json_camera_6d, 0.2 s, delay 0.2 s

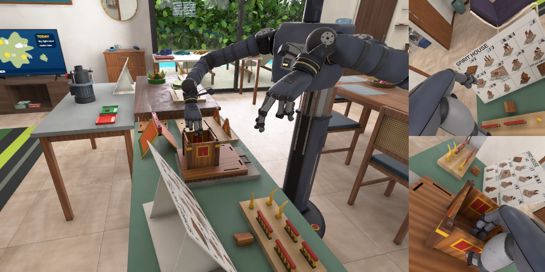R -33 -13 1097, 1 92 40, 18 39 -90, 22, tips 15 28 124, 24 65 125, 6 65 125, -10 41 61, -22 39 55. L 193 -39 645, -1 90 44, 85 -23 47, 96, tips 15 12 123, 24 -105 124, 6 -106 125, -10 -40 66, -21 -39 60. Base. Camera 632, 1 -90 -44
{"right": {"position": [-0.033, -0.013, 1.097], "rotation": [0.983, -0.085, 0.163, 0.184, 0.389, -0.903], "gripper": 0.022, "thumb": [0.015, 0.028, 0.124], "index": [0.024, 0.065, 0.125], "middle": [0.006, 0.065, 0.125], "ring": [-0.010, 0.041, 0.061], "little": [-0.022, 0.039, 0.055]}, "left": {"position": [0.193, -0.039, 0.645], "rotation": [-0.523, -0.383, 0.761, 0.852, -0.226, 0.472], "gripper": 0.096, "thumb": [0.015, 0.012, 0.123], "index": [0.024, -0.105, 0.124], "middle": [0.006, -0.106, 0.125], "ring": [-0.010, -0.040, 0.066], "little": [-0.021, -0.039, 0.060]}, "base": [0.000, 0.000, 0.000]}

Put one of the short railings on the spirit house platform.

{"right": {"position": [-0.035, -0.054, 1.082], "rotation": [0.983, -0.085, 0.163, 0.183, 0.389, -0.903], "gripper": 0.022, "thumb": [0.016, 0.027, 0.124], "index": [0.023, 0.065, 0.125], "middle": [0.006, 0.065, 0.125], "ring": [-0.010, 0.040, 0.065], "little": [-0.022, 0.040, 0.058]}, "left": {"position": [0.214, -0.020, 0.621], "rotation": [-0.496, -0.389, 0.776, 0.868, -0.214, 0.447], "gripper": 0.069, "thumb": [0.015, -0.007, 0.124], "index": [0.024, -0.084, 0.126], "middle": [0.006, -0.087, 0.125], "ring": [-0.010, -0.040, 0.067], "little": [-0.021, -0.039, 0.060]}, "base": [0.000, 0.000, 0.000]}
